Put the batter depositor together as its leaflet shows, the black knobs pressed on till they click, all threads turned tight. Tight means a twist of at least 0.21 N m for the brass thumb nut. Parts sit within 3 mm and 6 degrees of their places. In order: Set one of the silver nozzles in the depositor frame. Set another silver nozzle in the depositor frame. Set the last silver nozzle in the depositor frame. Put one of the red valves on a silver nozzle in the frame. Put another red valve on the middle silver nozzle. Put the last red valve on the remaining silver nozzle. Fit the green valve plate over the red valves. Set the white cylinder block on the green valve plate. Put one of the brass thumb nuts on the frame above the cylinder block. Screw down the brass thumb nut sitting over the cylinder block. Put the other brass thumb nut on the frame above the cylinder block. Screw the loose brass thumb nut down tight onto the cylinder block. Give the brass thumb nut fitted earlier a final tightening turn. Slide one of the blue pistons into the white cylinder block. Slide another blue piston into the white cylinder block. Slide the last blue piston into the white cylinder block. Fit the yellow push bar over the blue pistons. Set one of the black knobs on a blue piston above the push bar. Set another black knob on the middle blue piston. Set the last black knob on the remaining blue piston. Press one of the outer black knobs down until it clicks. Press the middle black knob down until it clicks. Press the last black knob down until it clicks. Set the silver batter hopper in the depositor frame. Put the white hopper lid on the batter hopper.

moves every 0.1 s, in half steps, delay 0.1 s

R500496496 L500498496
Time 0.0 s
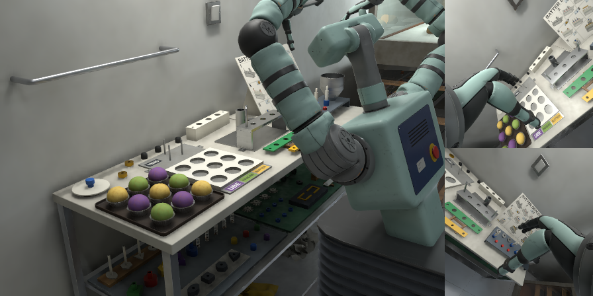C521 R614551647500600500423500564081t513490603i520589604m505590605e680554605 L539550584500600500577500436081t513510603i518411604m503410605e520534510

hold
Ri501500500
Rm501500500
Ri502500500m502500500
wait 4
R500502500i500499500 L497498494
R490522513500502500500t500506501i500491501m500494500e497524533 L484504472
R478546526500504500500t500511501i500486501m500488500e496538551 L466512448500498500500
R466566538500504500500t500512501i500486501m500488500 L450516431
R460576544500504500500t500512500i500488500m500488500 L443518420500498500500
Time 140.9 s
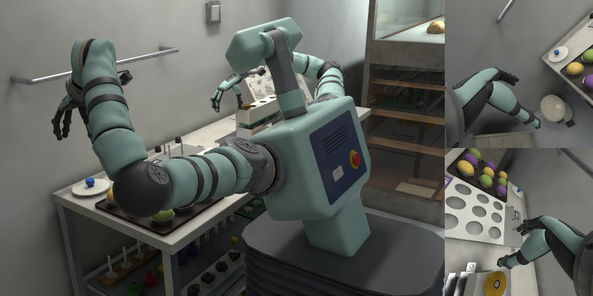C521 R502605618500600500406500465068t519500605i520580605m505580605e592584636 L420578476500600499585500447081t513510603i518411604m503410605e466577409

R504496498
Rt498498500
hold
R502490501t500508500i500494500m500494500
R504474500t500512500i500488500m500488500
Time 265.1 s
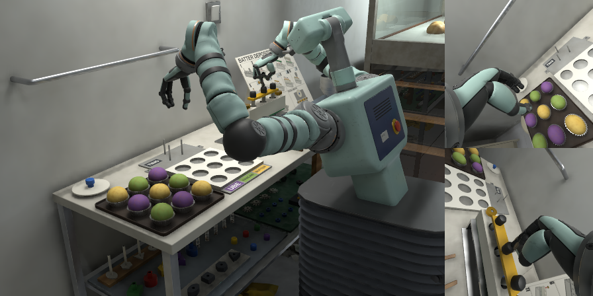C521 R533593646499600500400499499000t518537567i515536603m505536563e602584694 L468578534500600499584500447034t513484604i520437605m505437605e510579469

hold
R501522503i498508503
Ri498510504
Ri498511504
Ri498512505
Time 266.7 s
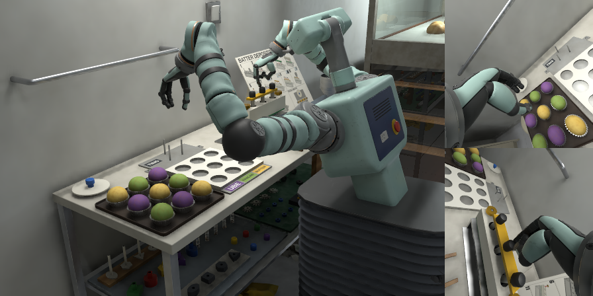C521 R535592647500600500400500500000t518537568i512554607m505536563e603583694 L468578535500600499584499446034t513484604i520437605m505437605e509580469

R533484533502528501500i502488499e540484504
R536500537502532501500i502485498
R533506540500534500500i502486497
R530506538500530500500i501493498
R519504522500518500500 L502498501
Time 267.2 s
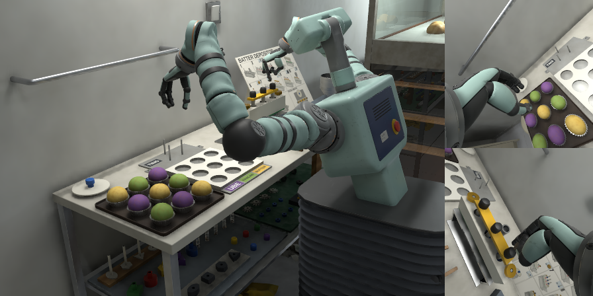C521 R543590657499600500404499528000t518537568i514541605m505536563e615578695 L468578535500600499584500447034t513484604i520437605m505437605e509580469

hold
hold
hold
R502498501
hold
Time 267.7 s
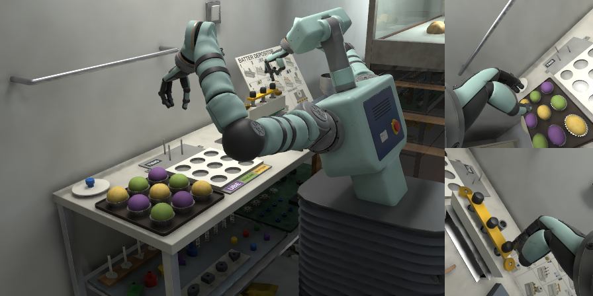C521 R544591659500600500406500533000t518537568i515539604m505536563e619577695 L468578535500600499584500447034t513484604i520437605m505437605e509579469

hold
R502504501
R501512503
R498514503
R495514504
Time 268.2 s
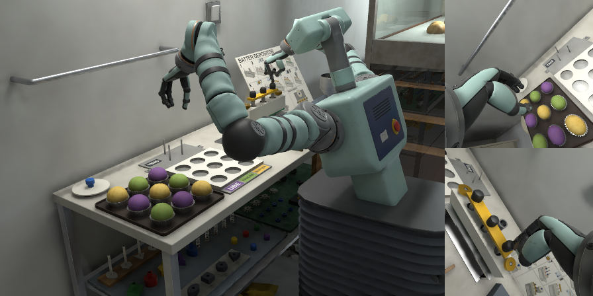C521 R544593659500600500406499533000t518537568i515538604m505536563e619578696 L468578535500600499584500446034t513484604i520437605m505437605e509579469

R494518506i500502501
R494522506i499505502
R492526505
R494530506499500497500i498509503
hold
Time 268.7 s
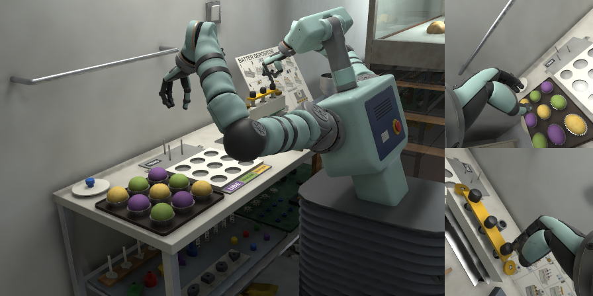C521 R542594660499600500406499533000t518536568i516530600m505536563e618580696 L468578534500600499584500446034t513484604i520437605m505437605e509579469

Ri497515506
R501528503i497516506
Ri497518506
Ri496521507
R504520500i496523508
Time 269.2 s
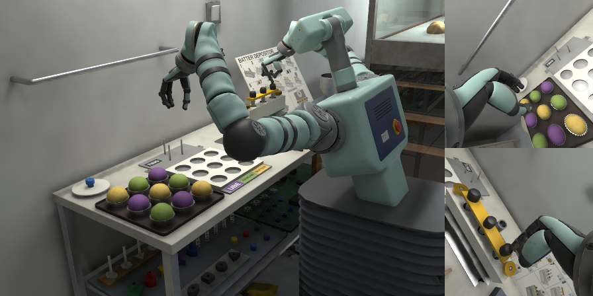C521 R542594660500600499406500533000t517535568i517529600m505536563e618580696 L468578534500600499584500446034t513484604i520437605m505437605e509579469

R515500495i496524508
R520480494i496522507
R514468497i497517504
R508462495i499502500
R506460494i501491498
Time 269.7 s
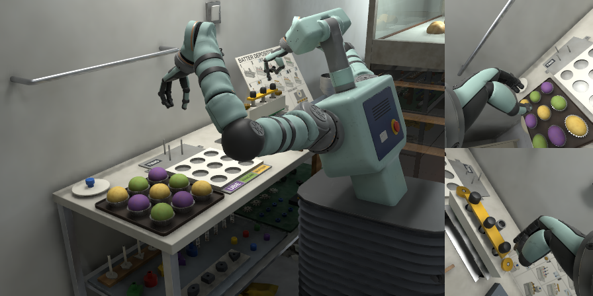C521 R544589660500600500406500533000t518537568i513552607m505536563e619577695 L468578535500600499585499447034t513484604i520437605m505437605e509580469

R504468498i502487497
R502484501
Ri501496499
Ri500499500
R503498499
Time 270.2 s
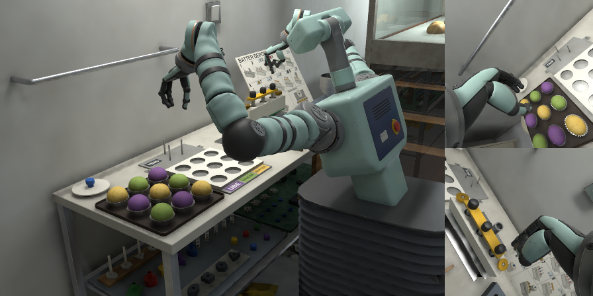C521 R544584660500600500406500533000t518537568i515540605m505536563e618573694 L468578535500600499584500447034t513484604i520437605m505437605e509579469

Ri500502501
Rt499499512i498515503m500502506
Rt497485530i499540501m499515524
Rt496460535i502559491m498546534
Rt495439516i504558482m499565523
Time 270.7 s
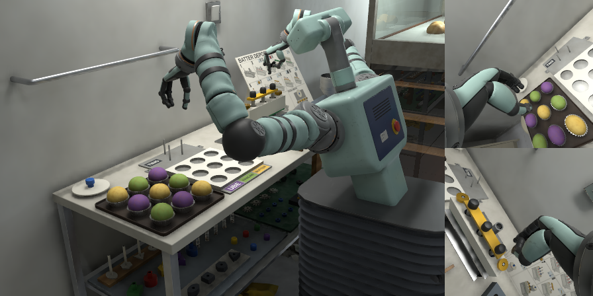C521 R544584659500600500406500533006t516533587i513561608m504542577e618573694 L468578535500600499584500447034t513484604i520437605m505437605e509579469

Rt496445498i503538482m500562505
Rt498464487i503518487
Rt501484489m500516494
Rt501493493
R508500505e501510503
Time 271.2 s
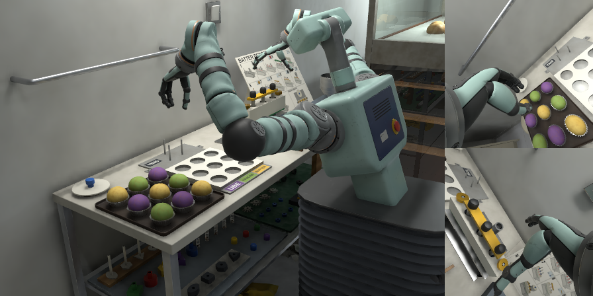C521 R544584659500600500406500533081t512470591i517610590m504610591e618573694 L468578535500600499584500447034t513484604i520437605m505437605e509579469

R528504527500502500500e532518506
R550510549500504500500
R565514565500504500500
R571518574500506500500
R575518576500506500500
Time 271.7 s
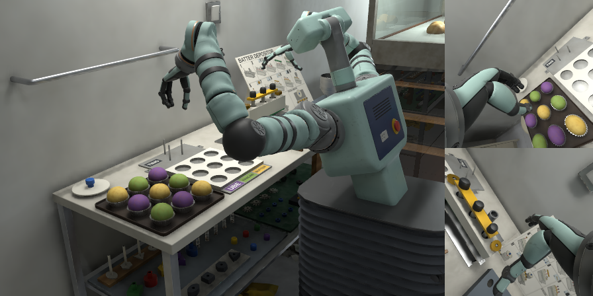C521 R556587671500600500406500535081t513469589i518610590m503611591e633577694 L468578535500600499584500446034t513484604i520437605m505437605e510579469

R576518575500504500500
R572518573501504498500
R574516574501506498500e583438404
R575516576502506501500e556472431
R573518578502506501500
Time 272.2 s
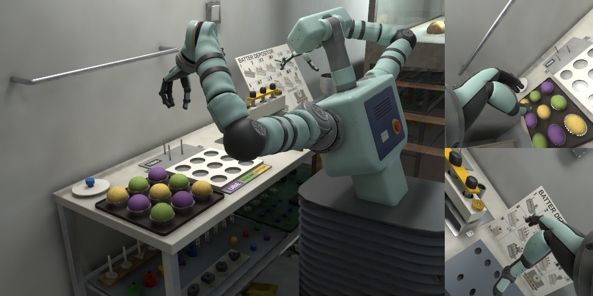C521 R576593692500600500408500540081t513469589i518610590m503611591e667563672 L468578534500600499584500447034t513484604i520437605m505437605e510579469

R573518578501506498500
R576518575501504498500
R574516574501504498500
R573516575501504498500
R571518574501504498500
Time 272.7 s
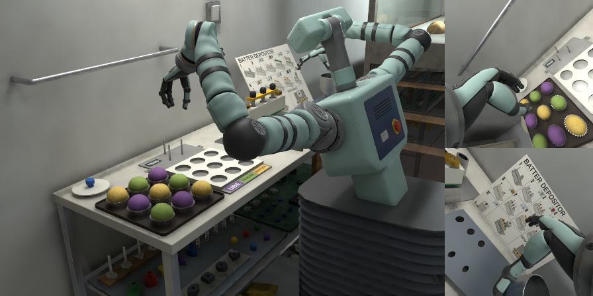C521 R596598714499600500410499544081t513469589i518610590m503611591e676563662 L468578535500600499584500446034t513484604i520437605m505437605e510579469

R571518574501506498500
R570518573501506498500
R564516567501504498500
R554514556
R541510540501502498500
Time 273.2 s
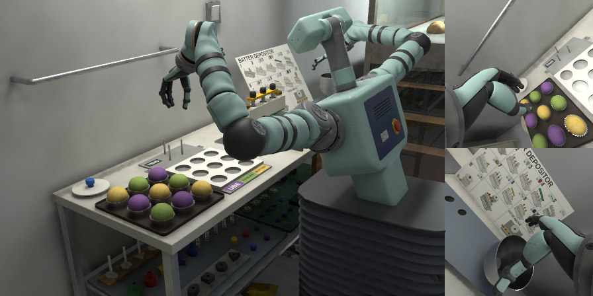C521 R615604734499600500413499549081t513469589i518610590m503611591e677566663 L468578535500600499584500446034t513484604i520437605m505437605e510579469

R519502519
R504498505
hold
hold
hold
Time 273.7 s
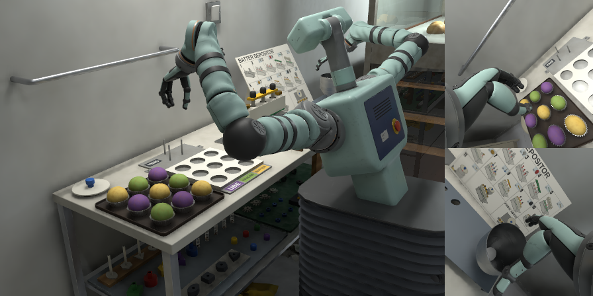C521 R619605738500600500413500549081t513469589i518610590m503611591e676567665 L468578535500600499584500447034t513484604i520437605m505437605e510579469

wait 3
R499496497
hold
hold
R502510497
R500522496
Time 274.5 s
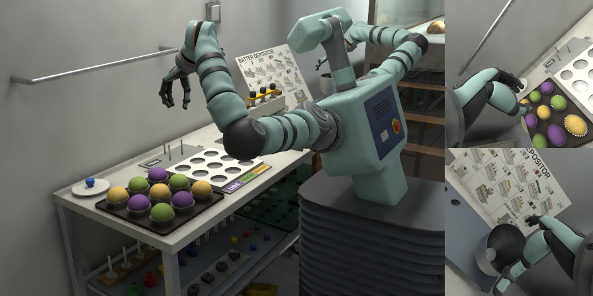C521 R618605738500600500413500549081t513469589i518610590m503611591e676567665 L468578535500600499584499446034t513484604i520437605m505437605e510579469

R499524497501500498500
R501520498
R501508498500500500500
R502500497
hold
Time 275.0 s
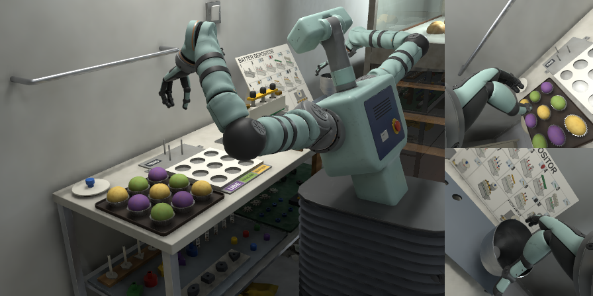C521 R618611738500600500413500549081t513469589i518610590m503611591e676567665 L468578535500600499584499447034t513484604i520437605m505437605e510579469

R501496498
Rt500502503i500496503m500497503
Rt500505504i500494504m500495504
Rt500504504i500494504m500495504
Rt500504503i500495504m500494504
Rm500495504
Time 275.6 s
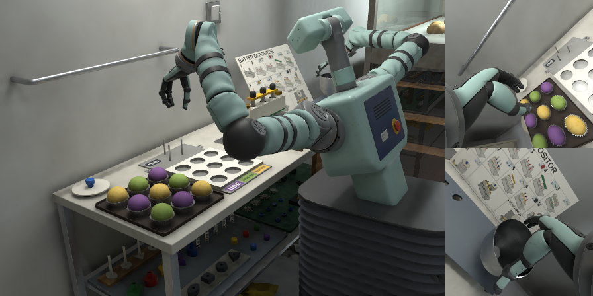C521 R618611738500600500413500549081t513472593i518605594m503606595e676567665 L468578535500600499584499447034t513484604i520437605m505437605e510579469

Ri500497503m500495504
Rt500502501i500495503m500495503
Rt500503502i500495503m500494503
Ri500495503m500495503
Rt500503502i500496503m500496503
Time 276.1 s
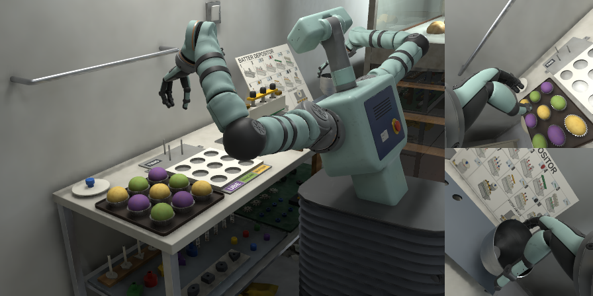C521 R618611738500600500413500549081t513476595i518599598m503598600e676567665 L468578535500600499584499447034t513484604i520437605m505437605e510579469

Rt500503502m500496503
Rt500504503m500495503
Ri500501500m500495503
Rt500502501i500497501m500499500
Rt500507503i500492503m500497500
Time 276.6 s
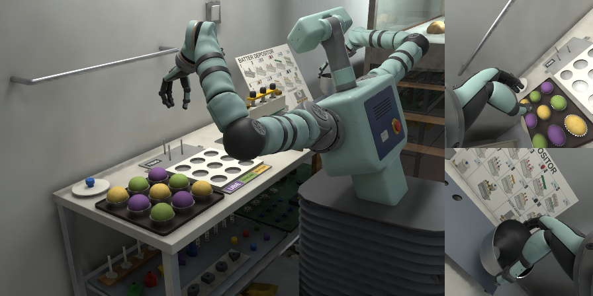C521 R618610738500600500413500549081t513480598i518597600m503594604e676567665 L468578535500600499584500447034t513484604i520437605m505437605e510579469

Rt501512504i500487504m500494500
R501496498t501515505i500488504m500493501
R501486498i500488504m500492502
R501472498t500514505m500492502
R499458497t499514504i499488504
R495450492e496502507
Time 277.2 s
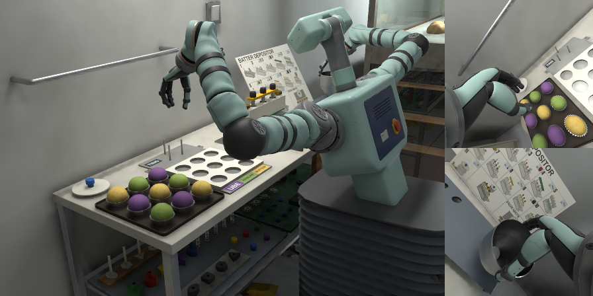C521 R618607738500600500413500549081t514482599i518594601m503593604e676567665 L468578535500600499584499447034t513484604i520437605m505437605e509579469

R476446478500498500500
R451446461
R433456450500498500500
R424466441500496500500t498512503i499486504m501491501
R421474438499494502500
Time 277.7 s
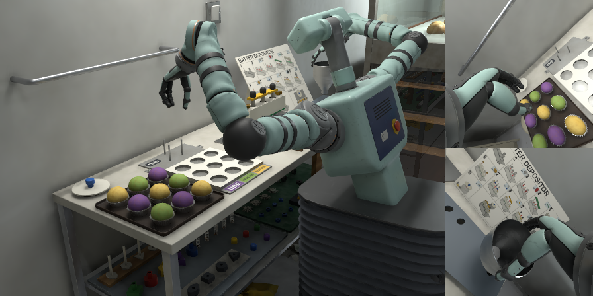C521 R606595729501600500412501548081t514483600i518595601m503594604e675565665 L468578535500600499585500447034t513484604i520437605m505437605e509579469

R421480438
R421480438499496502500
R420480437500496500500
R418482438502496501500e463516547
R420482439501494503500
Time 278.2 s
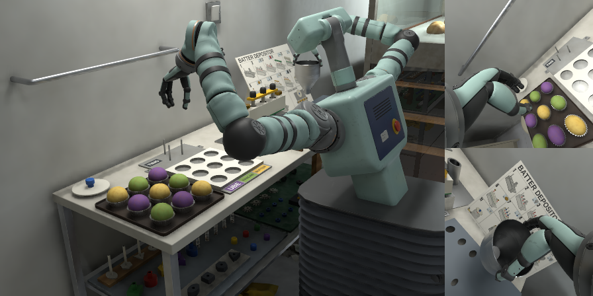C521 R584590712502600500410501545081t513483600i518594601m503594604e669564671 L468578535500600499585500447034t513484604i520437605m505437605e509579469

R420480439499494502500
R421482438
R420482439499496502500
R420480439499496502500
R420478437499496502500t498511503
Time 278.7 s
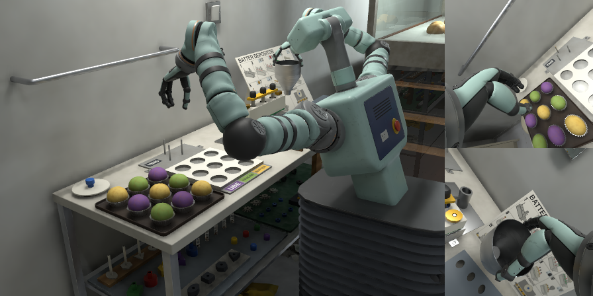C521 R561586695501600500409501541081t513483600i518594601m503594603e650575689 L468578535500600499585499447034t513484604i520437605m505437605e510579469

R421480435500496500500
R420480437500496500500
R421480438499496502500
R423482439499494502500
R422482440
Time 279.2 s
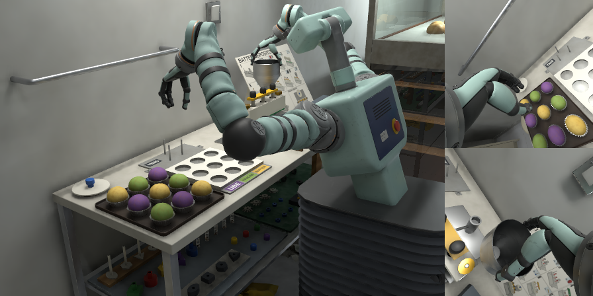C521 R538581678501600500407501537081t513483600i518594601m503594603e619577695 L468578535500600499585499447034t513484604i520437605m505437605e510579469

R422488440501496503500
R425496440t497510503m502490502
R434514448499496502500
R448534459
R471542479
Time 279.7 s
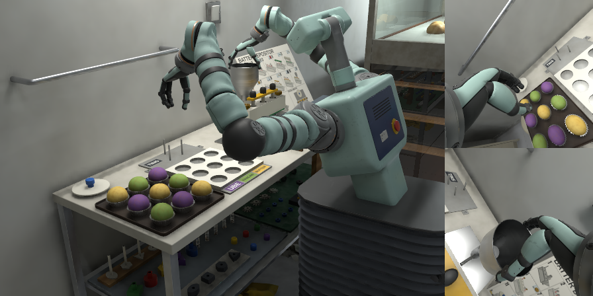C521 R517582662501600501406501534081t512482600i518594601m504593604e595573689 L468578535500600499585499447034t513484604i520437605m505437605e510579469

R490538494
R501522498
Rt499510503i499486504m500491501
hold
hold
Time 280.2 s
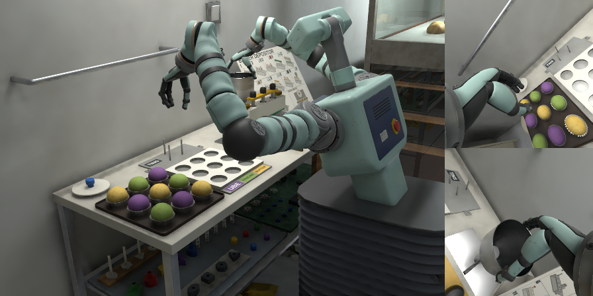C521 R514589660501600500406500534081t512482600i518594601m504593604e592577689 L468578535500600499584500446034t513484604i520437605m505437605e510579469

hold
Rt500510503
hold
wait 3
R506496502
hold
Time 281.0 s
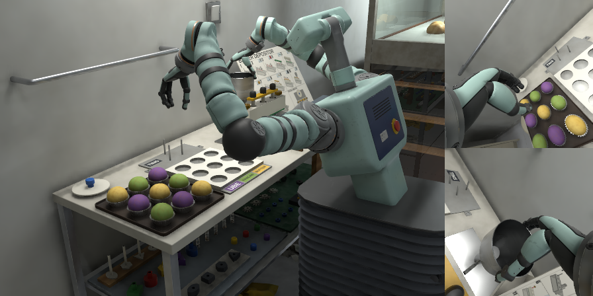C521 R514589660501600500406500534081t513482600i518594601m504593604e592578689 L468578535500600499584499447034t513484604i520437605m505437605e510579469

hold
hold
hold
R503496502
R503498502
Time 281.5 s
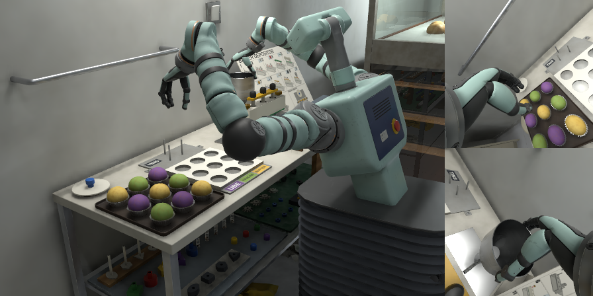C521 R514589661501600500406500534081t513482600i518594601m504593604e592578689 L468578535500600499584499447034t513484604i520437605m505437605e510579469

R504502500
R504506500
R503506499
R503506499
R504506500
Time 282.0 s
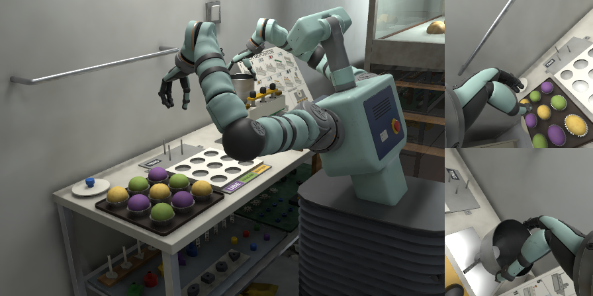C521 R514591661500600500406500534081t513482600i518594601m504593604e593579690 L468578535500600499584499447034t513484604i520437605m505437605e510579469

R504506500t500510503i498485505m501490502
R503506499
R503506499
R504506498e494516501
R506502499
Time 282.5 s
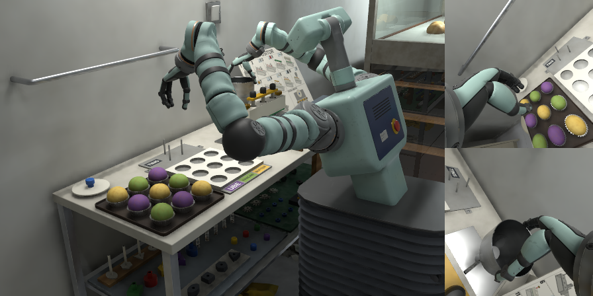C521 R514594661500600500406500533081t514482600i518594601m504593604e593581691 L468578535500600499584499447034t513484604i520437605m505437605e510579469

R504500500
hold
hold
hold
Rt499505502i499492503m500495501 L478516505t500503500i500497500m500497500
Rt500499500i500500501m500500501 L449538513502498501500
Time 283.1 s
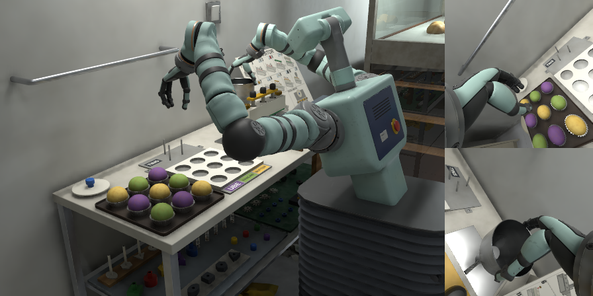C521 R514595661500600500406500534081t514482600i518594601m504593604e593582691 L468578535500600499584499447034t513484604i520437605m505437605e510579469

Rt500499499i500501499m500501499 L431552515
Rt499499499i500501499m500502499 L421558516500498500500
Rt499499499i500501499m500502498 L417562518
Rt498498498i500502498m500503498 L416564520501498503500
Rt499493495i500508494m500509493 L414564519
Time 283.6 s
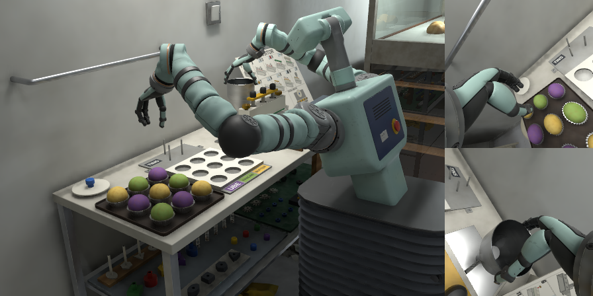C521 R514595661500600500406500533081t513480598i518597600m503596603e593582691 L448593539501600499585498448040t513487604i520435605m506434605e507578471

R504494500t498489491i500512490m500514489 L415562517501498503500
R504478500t501491492i500511491 L415562517
R511462505t501495495m500508493 L415564517501498503500
R539460518500504500500t501498498 L414564519502496504500
R569464533500508500500 L416562520e451490569
